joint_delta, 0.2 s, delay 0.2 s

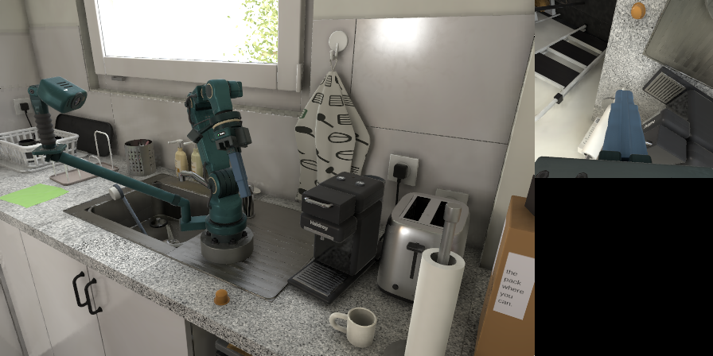R joints -23 -38 119 -1 71 -38, 180 28 254, 46 17 -87, -80 51 -32, 0. Camera 908 -76 569, -91 19 -36, 21 98 0

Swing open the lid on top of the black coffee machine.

R735609427749518109501
